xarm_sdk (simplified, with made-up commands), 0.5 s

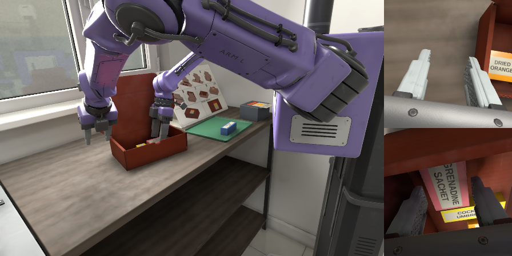R 550 -86 46, 14 20 -97, -80 60 1, 58. L 638 144 129, 45 -29 -84, -61 -79 -5, 45. Base. Camera 155 660 382, 30 -89 -35, -95 -31 -4
right.set_servo_cartesian([550.2, -86.4, 45.8, 179.6, 14.0, -127.2])
right.set_gripper_position(525)
left.set_servo_cartesian([638.3, 144.4, 128.8, -176.5, -32.3, -39.3])
left.set_gripper_position(410)
base.move(0.0, 0.0, 0.0)

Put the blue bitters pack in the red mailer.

right.set_servo_cartesian([484.7, -90.6, 124.8, 182.0, 7.2, -123.7])
left.set_servo_cartesian([637.7, 144.4, 129.2, -176.3, -32.3, -39.4])
